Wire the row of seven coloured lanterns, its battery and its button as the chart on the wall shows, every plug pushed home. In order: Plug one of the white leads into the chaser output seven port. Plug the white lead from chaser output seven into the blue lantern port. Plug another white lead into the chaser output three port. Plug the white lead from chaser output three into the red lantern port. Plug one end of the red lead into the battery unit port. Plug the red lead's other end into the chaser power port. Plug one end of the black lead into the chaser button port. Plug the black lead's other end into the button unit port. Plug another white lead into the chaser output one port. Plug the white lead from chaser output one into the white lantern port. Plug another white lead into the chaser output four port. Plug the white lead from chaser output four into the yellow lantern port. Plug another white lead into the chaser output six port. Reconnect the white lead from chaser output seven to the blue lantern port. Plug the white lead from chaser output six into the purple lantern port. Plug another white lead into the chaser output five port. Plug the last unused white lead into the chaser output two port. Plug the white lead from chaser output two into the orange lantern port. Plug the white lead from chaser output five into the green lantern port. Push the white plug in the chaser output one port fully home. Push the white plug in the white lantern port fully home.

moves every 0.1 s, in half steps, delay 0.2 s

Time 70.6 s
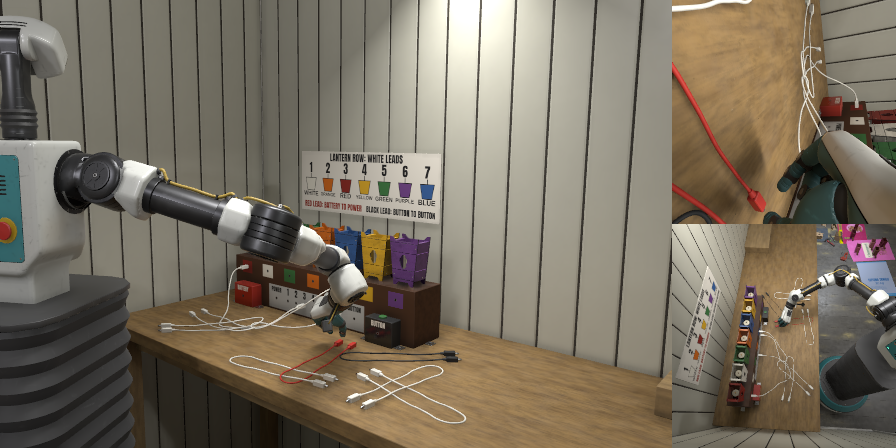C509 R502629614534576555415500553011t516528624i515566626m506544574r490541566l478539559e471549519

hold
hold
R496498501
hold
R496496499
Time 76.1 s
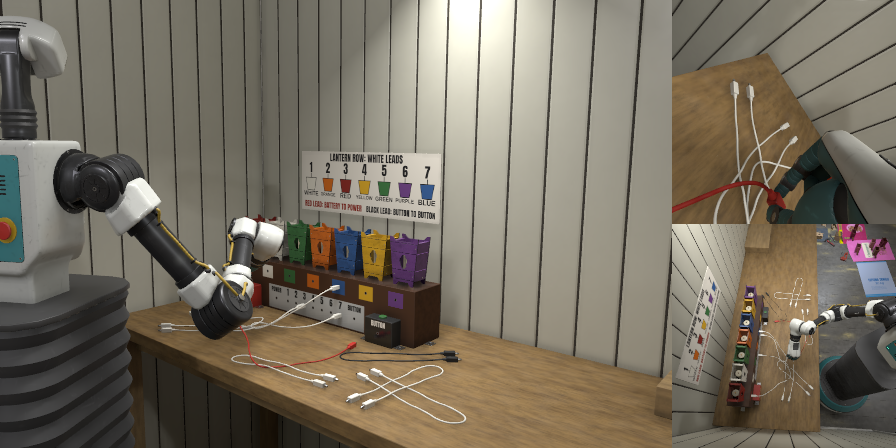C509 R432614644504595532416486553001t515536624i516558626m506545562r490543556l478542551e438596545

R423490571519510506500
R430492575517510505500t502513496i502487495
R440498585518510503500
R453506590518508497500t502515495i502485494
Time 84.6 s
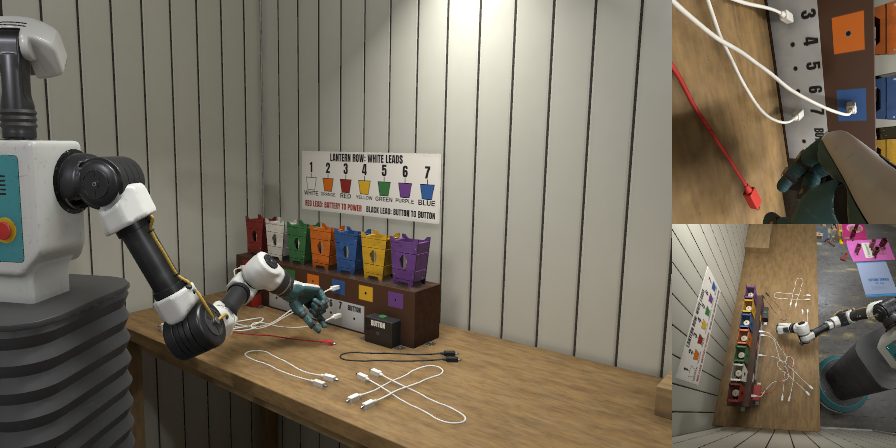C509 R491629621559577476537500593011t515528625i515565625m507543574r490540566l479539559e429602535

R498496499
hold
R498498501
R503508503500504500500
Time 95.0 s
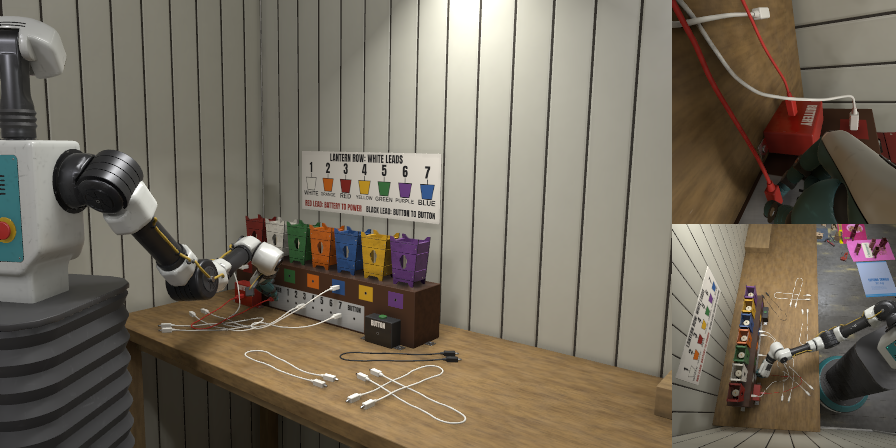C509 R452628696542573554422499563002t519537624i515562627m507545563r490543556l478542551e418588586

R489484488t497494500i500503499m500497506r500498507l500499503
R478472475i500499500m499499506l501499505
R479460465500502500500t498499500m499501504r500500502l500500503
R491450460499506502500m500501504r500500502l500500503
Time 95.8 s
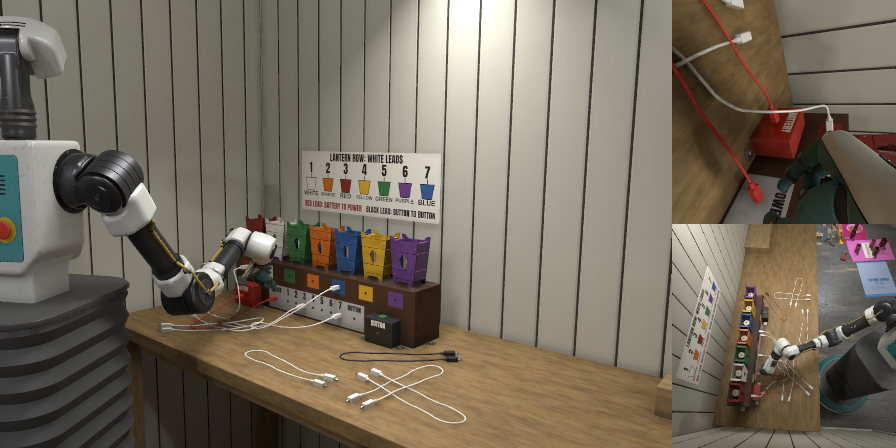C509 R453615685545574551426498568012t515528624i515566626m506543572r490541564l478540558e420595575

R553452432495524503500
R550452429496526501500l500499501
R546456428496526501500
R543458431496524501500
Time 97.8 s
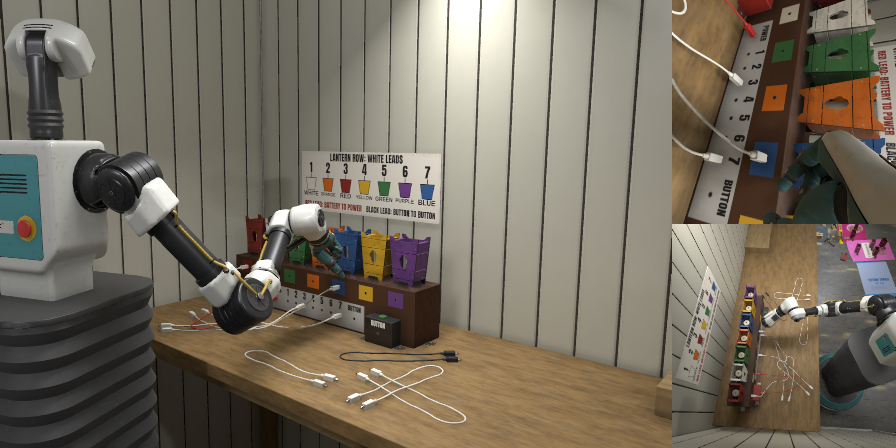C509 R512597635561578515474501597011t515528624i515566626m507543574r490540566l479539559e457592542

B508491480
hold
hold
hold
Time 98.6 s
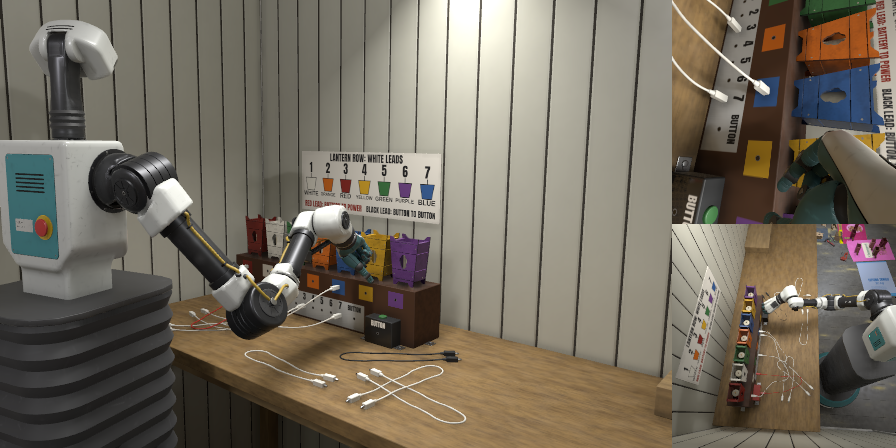C509 R523596626562578511481501598011t515528624i515566626m507543574r490540566l479539559e462592537

hold
R506500471498500499500
R519508441497502497500
R538518426497502497500
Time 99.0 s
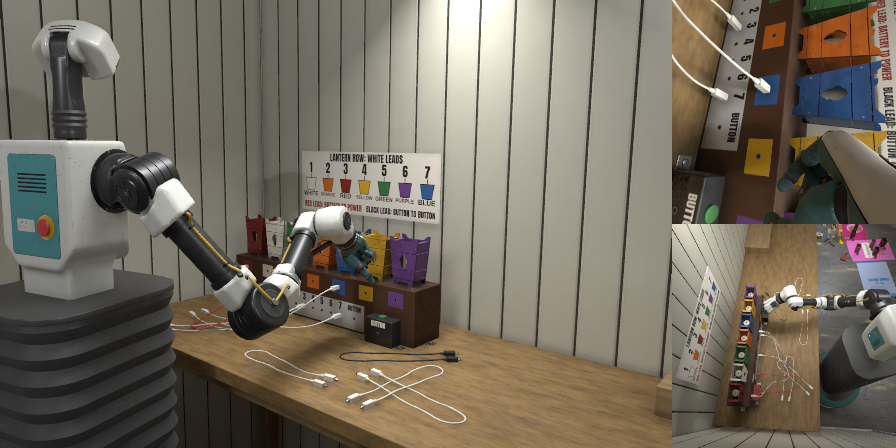C509 R524597624562578510481502598011t515528624i515566626m507543574r490540566l479539559e464591534

R553528424496504499500
R566536430498504499500
R570542437500504500500
R573546444501508498500
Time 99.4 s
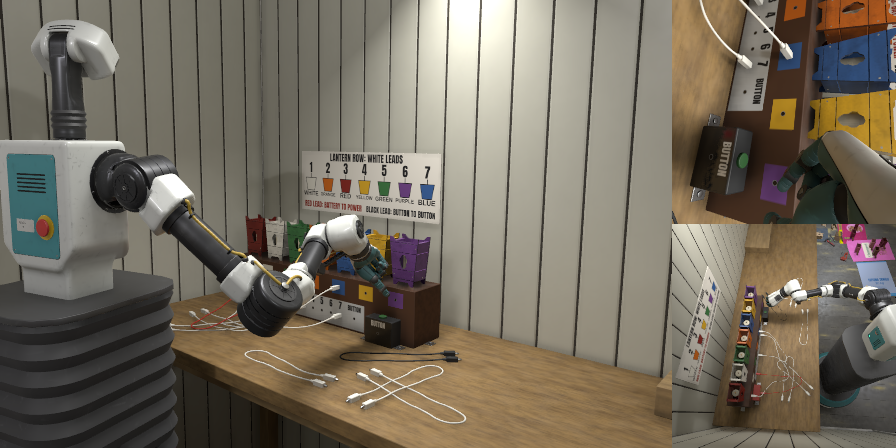C509 R535603607563577507484504599011t515528624i515566626m507543574r490540566l479539559e473579513

R573550450502510499500
R574556461504512499500
R577558472504514499500
R573558494502514499500
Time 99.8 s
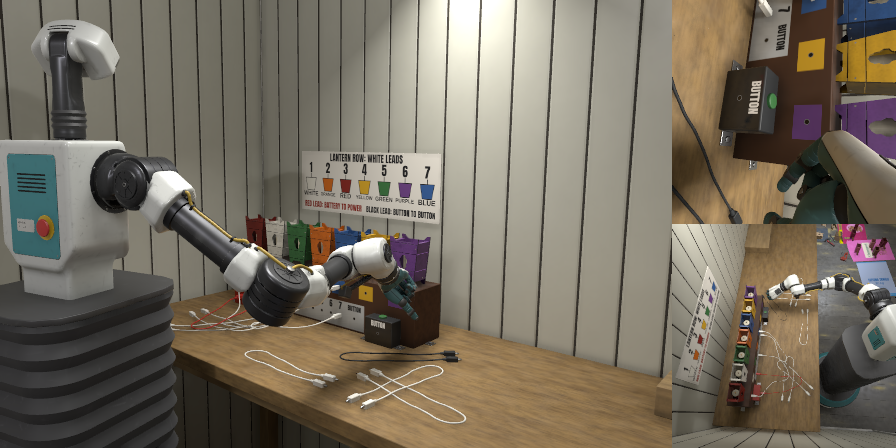C509 R552615596564577504491503600011t515528624i515566626m507543574r490540566l479539559e474575509

R563554514503514497500
R541540531502512499500
R523526536501508498500
R507510525
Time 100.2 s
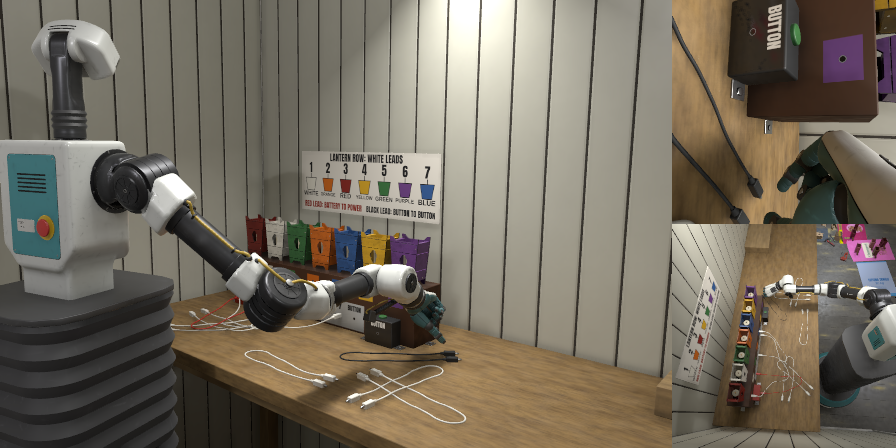C509 R566627597564577499502500600011t515528624i515566626m507543574r490540566l479539559e472583527

R499500510
hold
hold
hold
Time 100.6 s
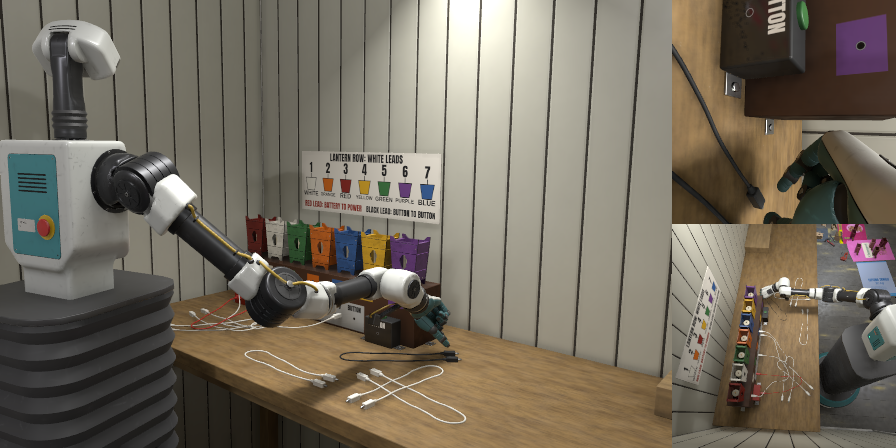C509 R568629600565576498503500600011t515528624i515566626m507543574r490540566l479539559e472583533

hold
R495494503
hold
hold
R496496499
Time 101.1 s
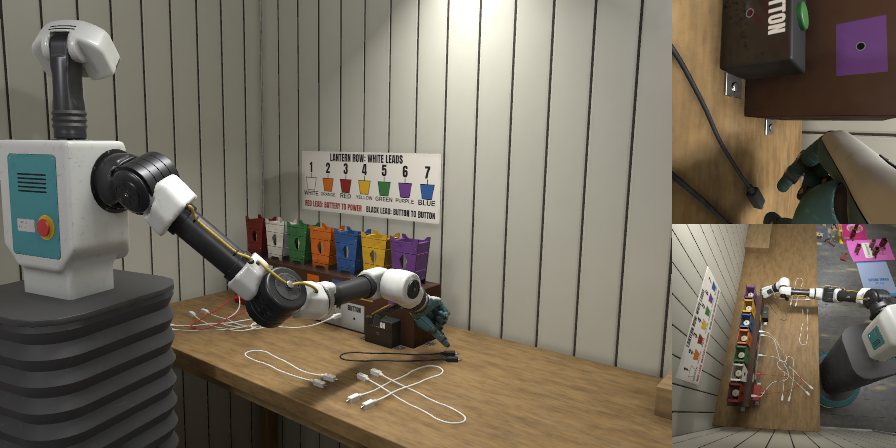C509 R568629601565576498503500600011t515528624i515566626m507543574r490540566l479539559e471584533

hold
R498498499
R501508504
R504518507499500502500
R506520508
R507520506
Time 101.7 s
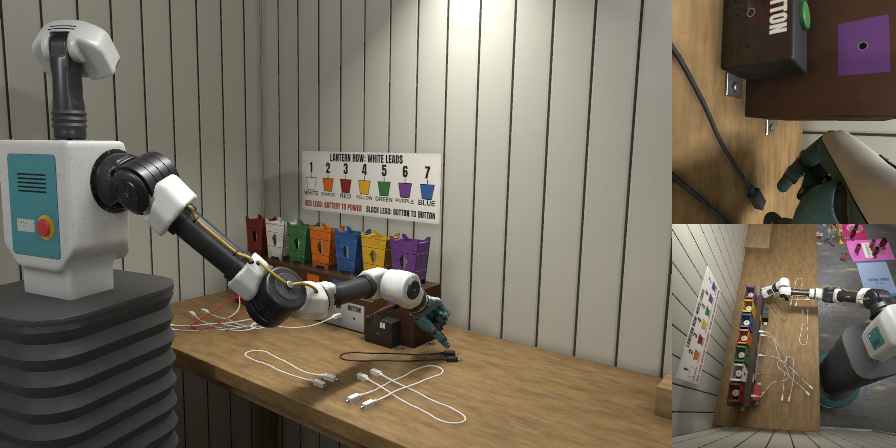C509 R568631601564577498503500600011t515528624i515566626m507543574r490540566l479539559e471584536

R501518502
R500512500
R498506499
hold
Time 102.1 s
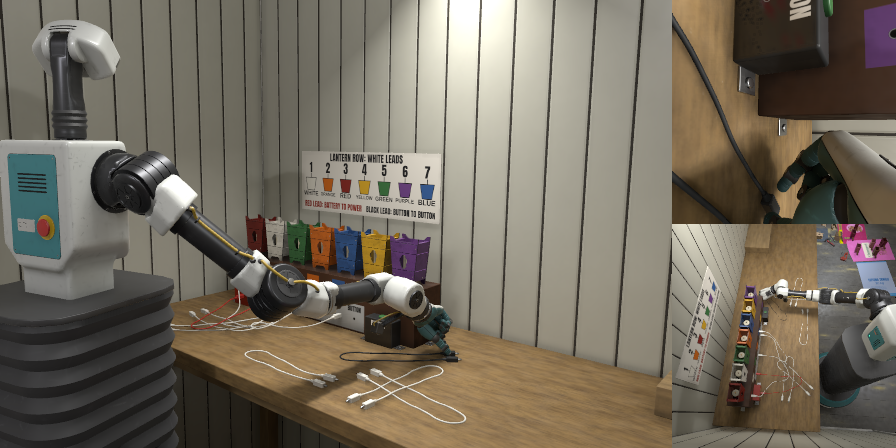C509 R570636602564577498503500600011t515528624i515566626m507543574r490540566l479539559e471583541

hold
R495496496t500504500i501494500
R495496494
Rt500504500i501493499
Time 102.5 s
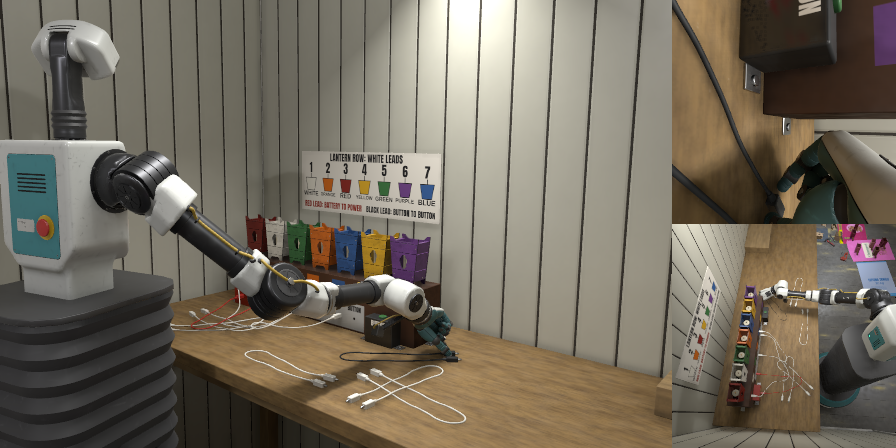C509 R570636602564577498503500600011t515528624i515566626m507543574r490540566l479539559e471583541

R497498495t500504500i501493499
Rt500504500i501494500
Rt500504500i501495500
R496498499500500500500t500502499i500496498
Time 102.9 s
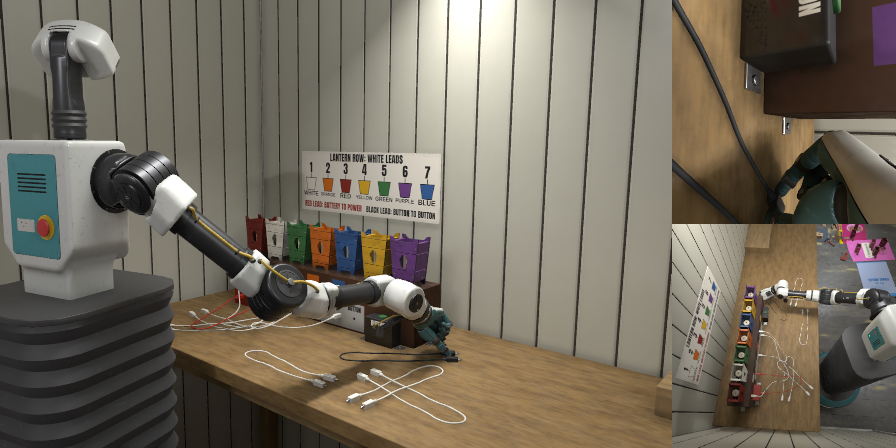C509 R570636602564577498503500600003t515534624i516559626m507543574r490540566l479539559e471583540

Rt501507497i502492496m500500498r500500498l500500498
R496496499t501513495i502486494m500500497r500500497l501500497
R496484499t502521492i503480491m500500497
R492468498500498500500t502519493i503482492m500500497r500500497l501501497
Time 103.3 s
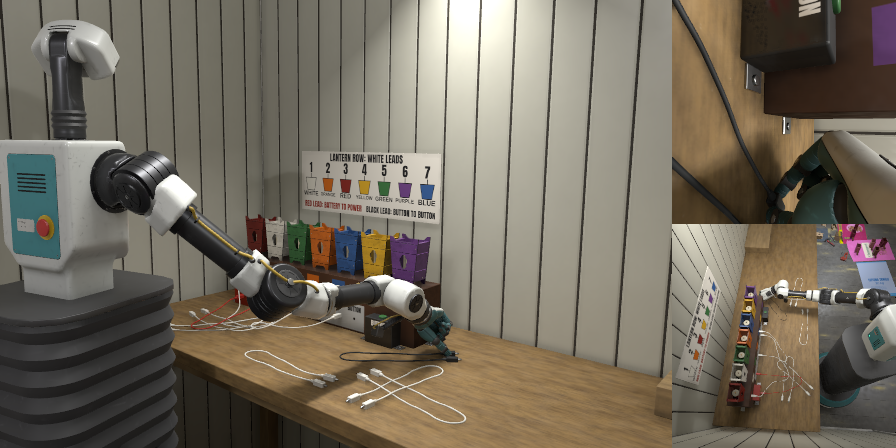C509 R570636602564577498503500600001t515535624i516557625m507544573r490540565l479539558e471583540

R475448484500490500500t501512496i502488496m500500497r500500497
R455438470498482499500t501509497i501491497m500500497l500500498
R434434470496472499500t502510497i502490497m500500497r499500497l500500498
R420434481496466501500t502513496i502487495m500500497l500500498
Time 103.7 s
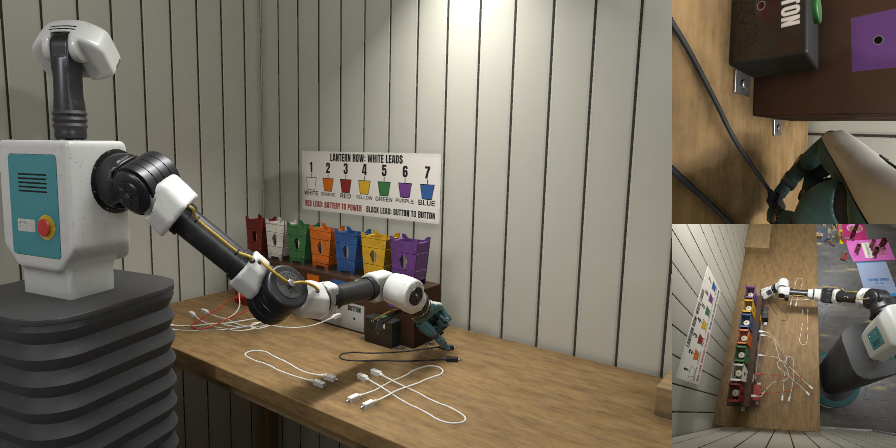C509 R567629600564577501498501600000t515535624i516557625m507544569r491540561l479540555e472582527

R413440504494466505500t502515495i503484494m500500497r500501497l500501498
R409446526494466505500t502517494i503482493m500500497l500501498
R412454543497468503500t503520493i504480492m500500497
R416460551499470504500t503522491i504479490m500501498r500501499l500501499
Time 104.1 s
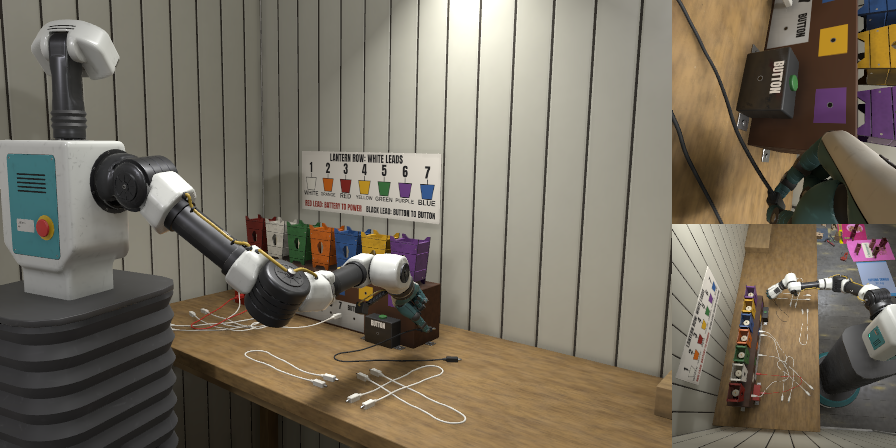C509 R550616598562577513474504597000t515535624i516557625m507544566r490541558l479540552e476572508

R417466555501472502500i502478490
R417474557504472501500m500501499r499501499
R416486559504474501500t506518494i501481492r499501499
R416498561506474502500t506515495i501483493
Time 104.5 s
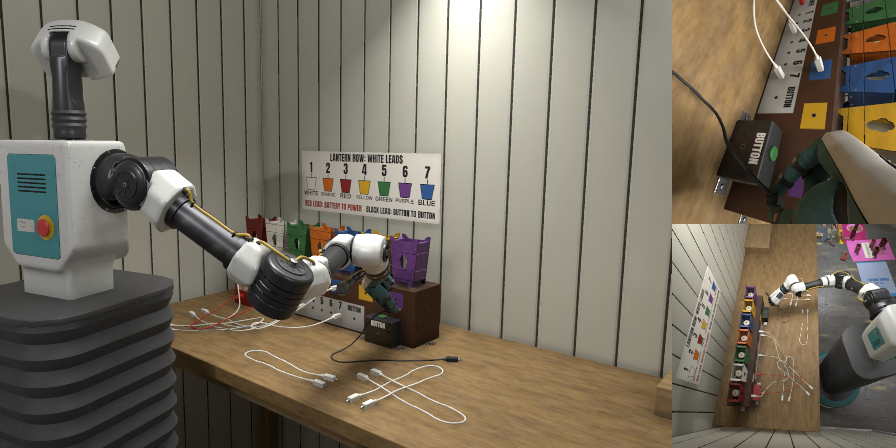C509 R531609609557578526454504589000t513536623i518556625m507545563r490542556l478542551e475573509

R418512559508474500500t505508498i498490496r500501499
R423528557506474500500
R436552548504476501500i500491496
R453570538500478500500i501492497
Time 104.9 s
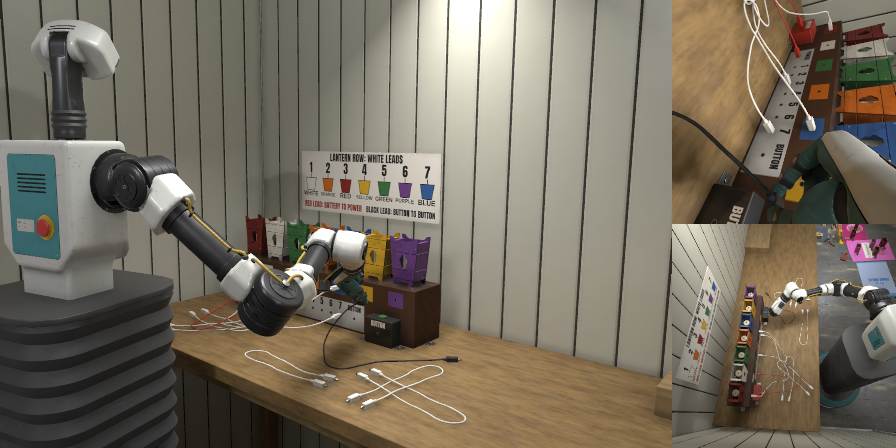C509 R513611623550577540437500578001t515535624i516557625m507545562r490543556l478542551e467586519

R468570537500482500500
R478558539500490500500t502513496i502489496
R494532534498496499500t501511496i501490496
R507510525t501513495i502488495
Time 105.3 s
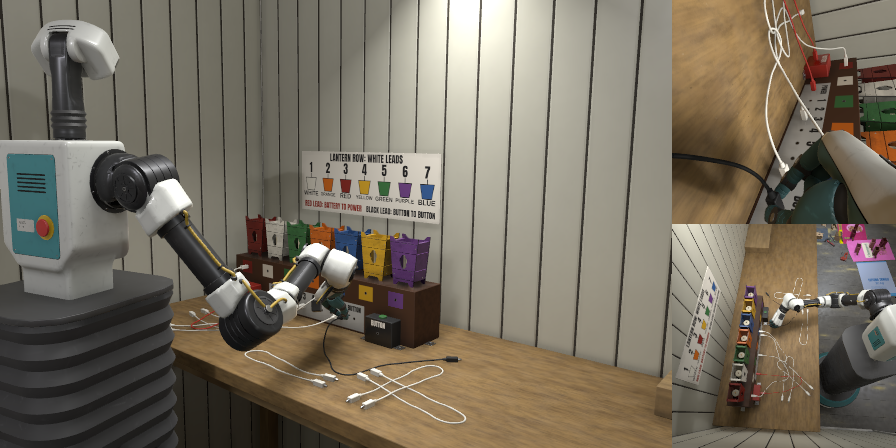C509 R504625632543576548426500568002t517535624i516557625m507545562r490543555l478542551e457596531

R512498516500500500500t502516494i503485494
R509496511t501509497i501491497
hold
Ri501491497
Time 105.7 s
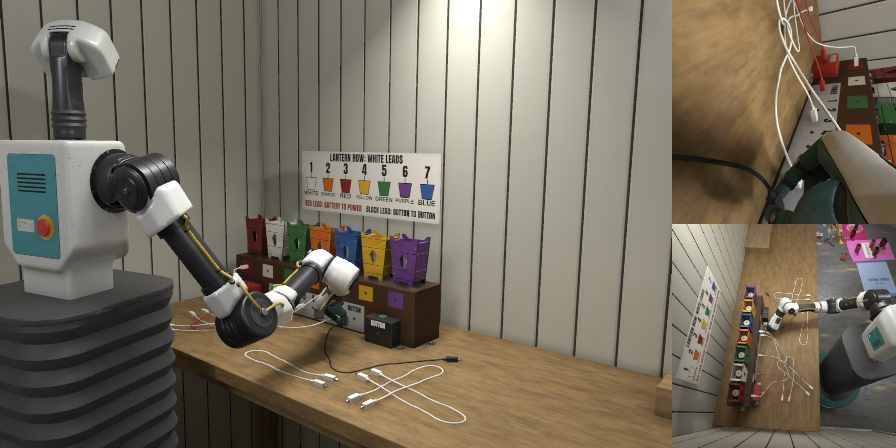C509 R506628637543577548426500567001t517535624i516557625m507545562r490543555l478542551e457596537

hold
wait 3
R500496500
hold
hold
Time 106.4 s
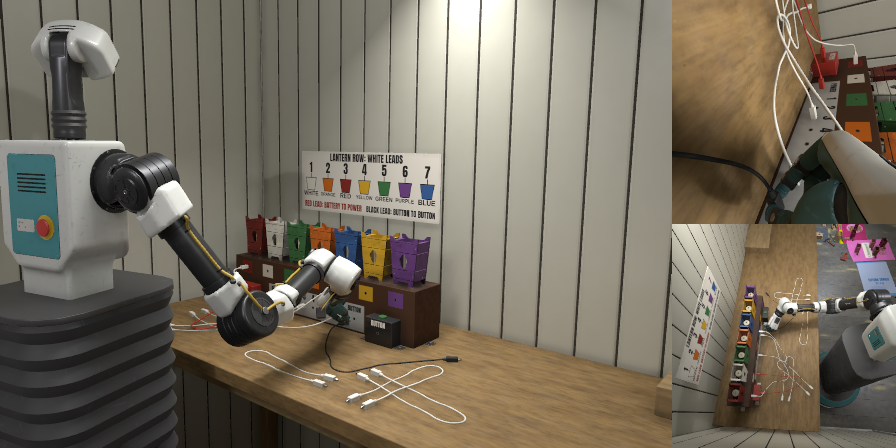C509 R506628638543577548426500567001t517535624i516557625m507545562r490543555l478542551e457596538

hold
R501496502503494497500t500510497i502490497
R505496506506488495500
R508496507
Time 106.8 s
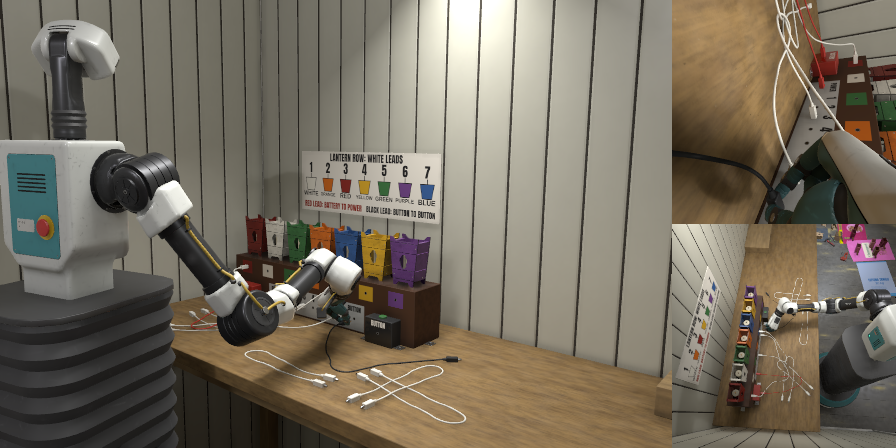C509 R506628638543576549425500566001t517535624i516557625m507545562r490543555l478542551e458596538

R506496508
R504496507500498500500
R504496507
R505496506
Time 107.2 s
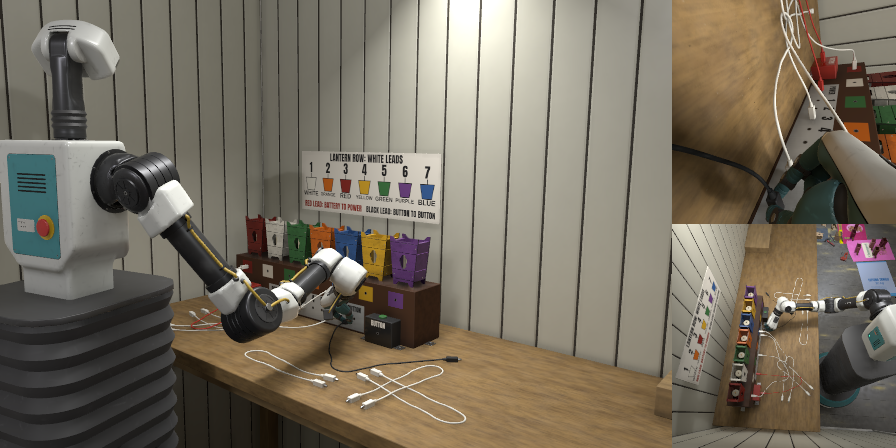C509 R508628640541575552422500562001t516535624i517557625m507545562r490543555l478542551e459594540

R503498505
R503496505
R505494506
Rt501512496i502487495
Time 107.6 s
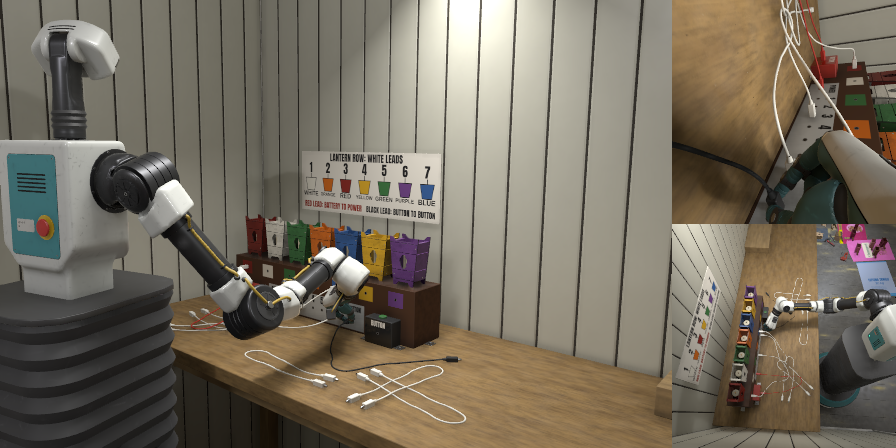C509 R509628641541575552422500562001t516535624i517557625m507545562r490543555l478542551e459594542

Rt501515495i502484494
Rt501517494i502482493
Rt502520492i503480491
R501498504t502523490i504477489
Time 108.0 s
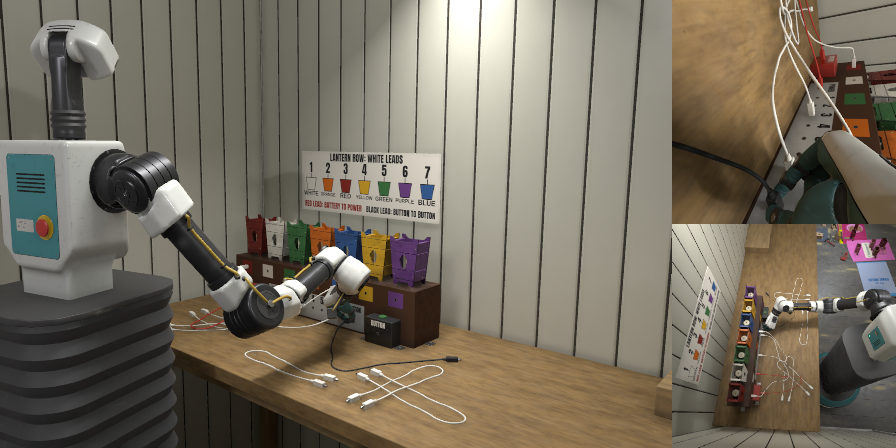C509 R510628641541575552422500562001t516535624i516557625m507545562r490543555l478542551e460594543

R504498507t502523491
R506496508
R507496510
R509496513
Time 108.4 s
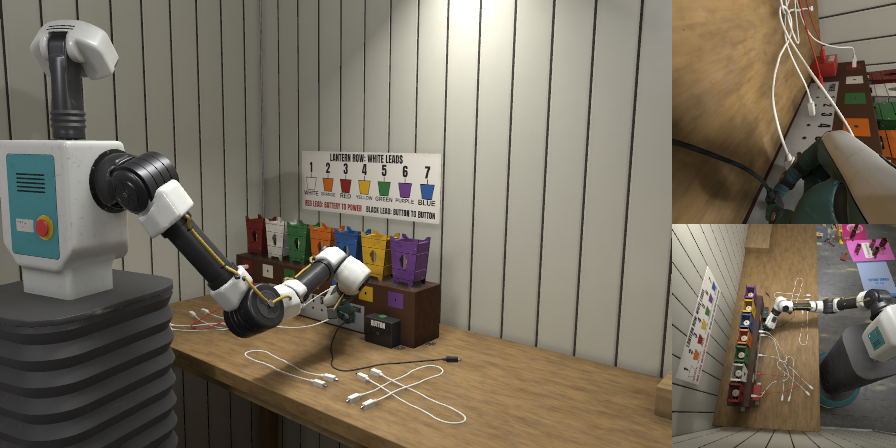C509 R510628642541575552422500562000t516536624i518556625m507545562r490543555l478542551e460593543

R511496514
R513498514
hold
R509498511501502498500
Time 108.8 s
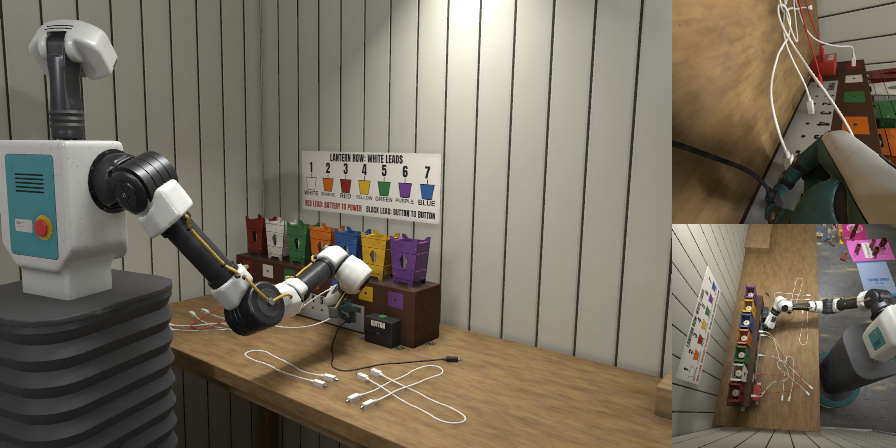C509 R511628642541575552422500562000t517536624i518556625m507545562r490543555l478542551e460593545

R505498506
hold
hold
R507496506
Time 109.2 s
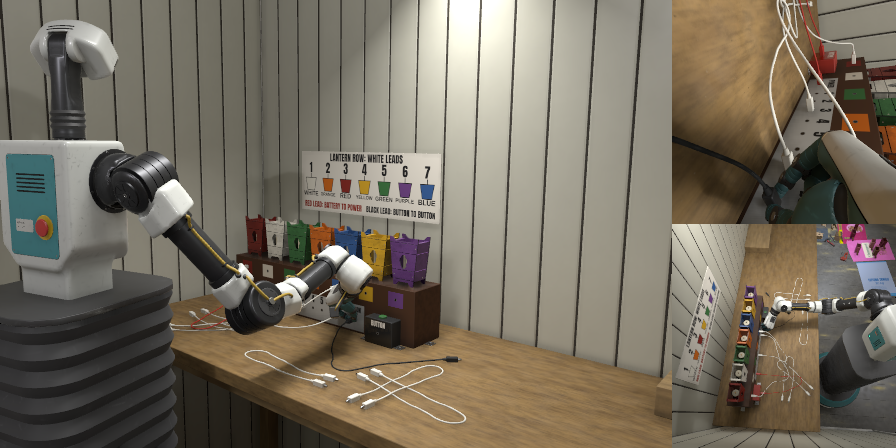C509 R511628643541575552422500562000t517536624i518556625m507545562r490543555l478542551e460593546

R508494507
R510494509
R510492509
hold
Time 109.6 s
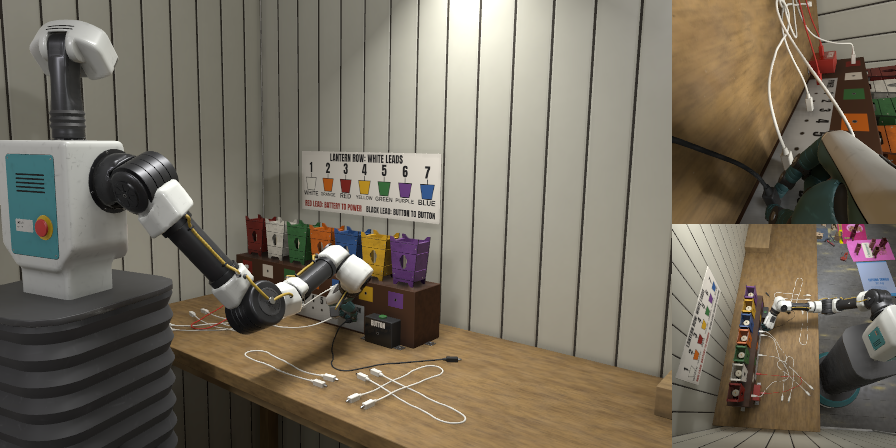C509 R511628643541575552422500562000t517536624i518556625m507545562r490543555l478542551e460593546

hold
R510496509
R511496512
R511496514
R511498514
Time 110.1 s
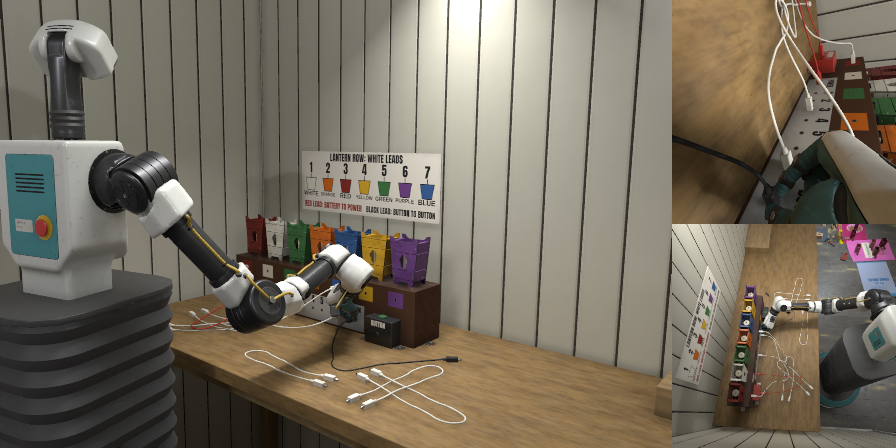C509 R512627643541575552422500562000t518536624i518557625m507545562r490543555l478542551e460592547

R511498514
hold
hold
hold
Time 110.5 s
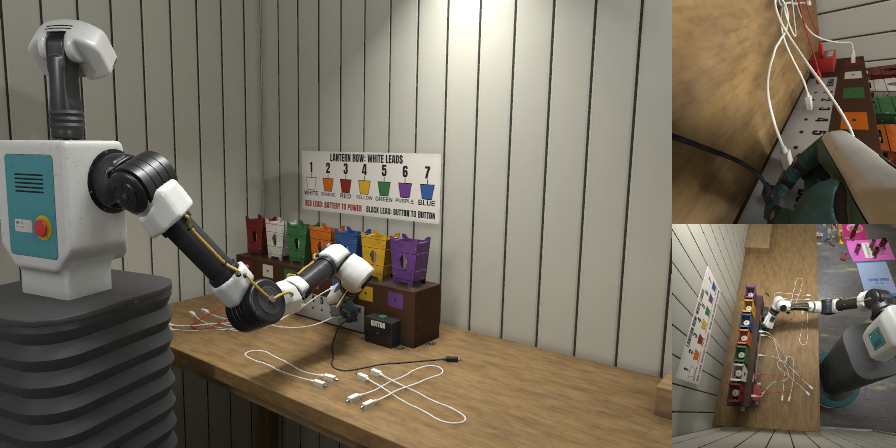C509 R512627644541575552422500562000t518536624i518556625m507545562r490543555l478542551e460592547

R501496504t499519493i501480491
R494496498500500500500t499516494i501483493
R494496498t498515495i497484493
Rt499513496i495485494
R496494501t501512496i500487495
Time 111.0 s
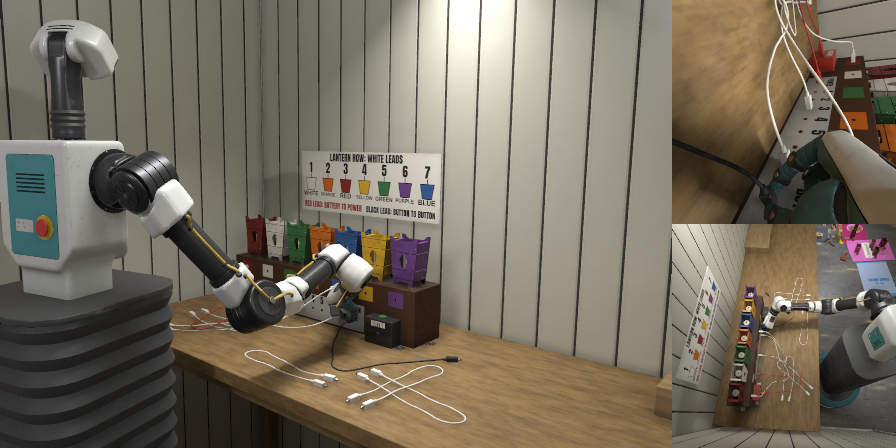C509 R512627644541575551422500562000t517536624i521557625m507545562r490543555l478542551e460593546

Ri502488496
Rt501509497i501491497
Rt500503499i500497499
R496496499500500500500t500499500i500501500
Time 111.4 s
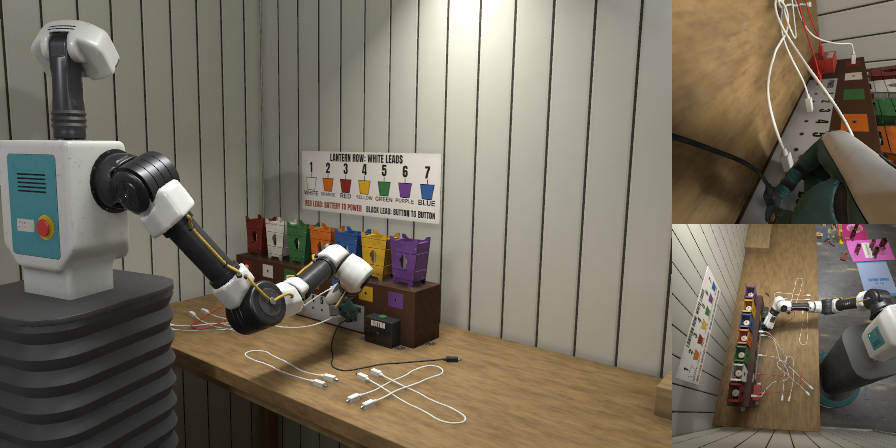C509 R511627643541575551422500562001t517535624i516557625m507545562r490543555l478542551e460593546

Rt500497500i500503500
Rt500495500i500505500
R496496499t499494500i499507500m500499505r500498504l500498504
Rt499497500i499505500m500499504r500499503l500499503
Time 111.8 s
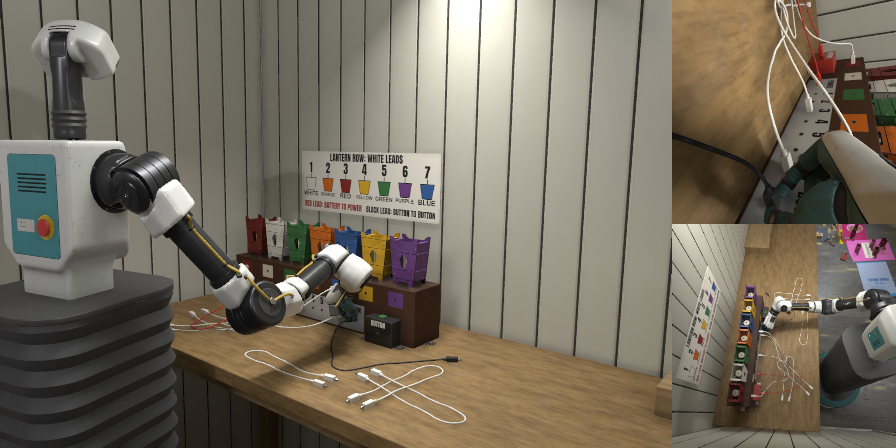C509 R511627643541575551422500562005t517532624i516559625m507545562r490543555l478542551e460593546

Rt499499500m500499507r500498506l501498506
Rr500499504
R497498497m499501504l500500503
R493500494498504499500m499500502r500500502l500500502
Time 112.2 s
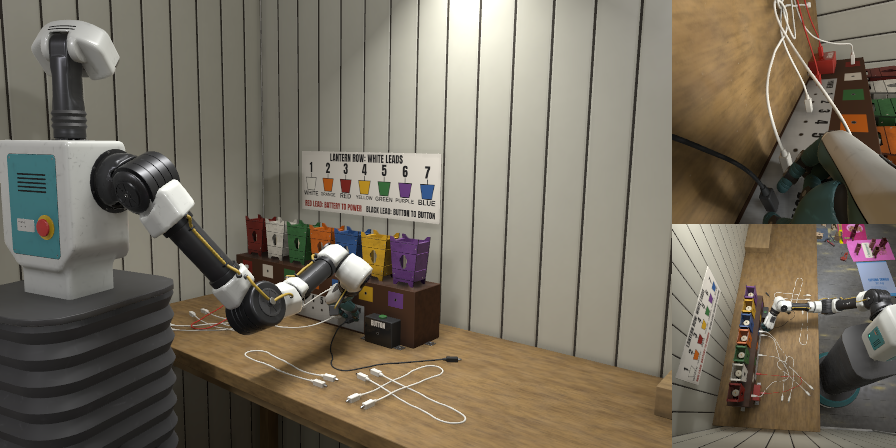C509 R511627643541575551422500562012t516528624i515565625m507544569r490541561l478539556e460593546

R492502491498508501500m500500502r500500502
R490504491498508501500m500500502r500500502
R492502493499506502500m500500502r500500502l501500501
Rm500500502r500500502
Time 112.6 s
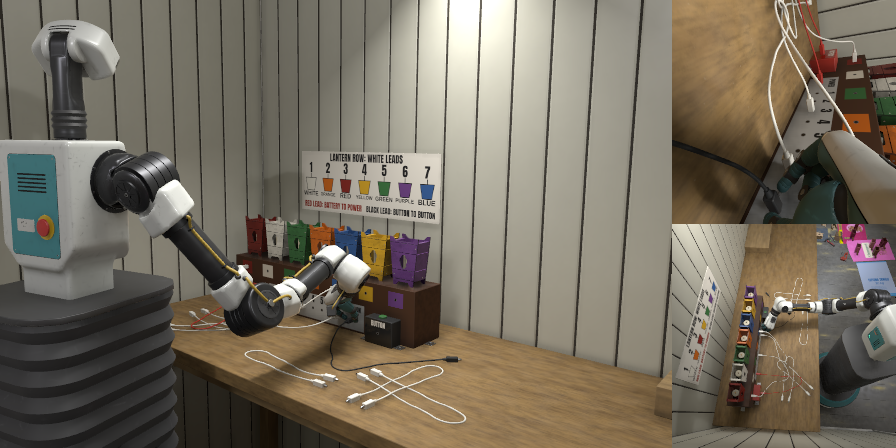C509 R510628642542576549424500565012t516528624i515565625m506544572r490540564l478539559e459594544

R497498497
hold
hold
R500496500499500498500t499504500i500495500
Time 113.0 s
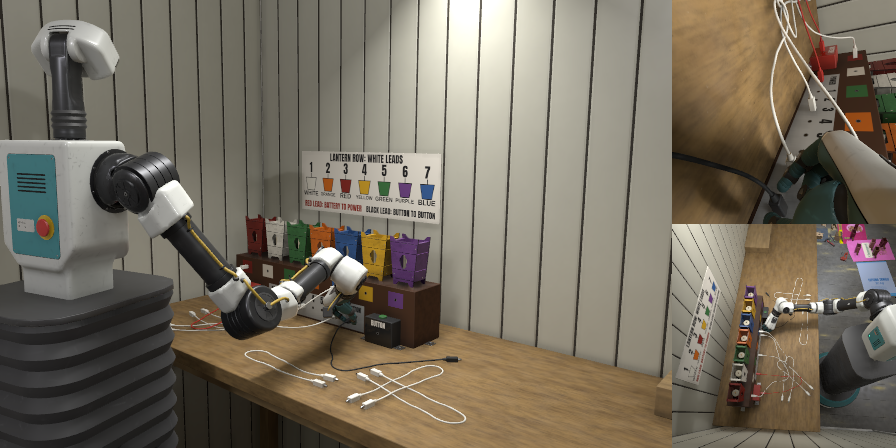C509 R509629641542577548425499567012t516528624i515565625m506544574r490540566l479539560e458595543

R499496502
R498496501t500504500i501495500
Rt500504500i501495500
Rt500504500i500495500
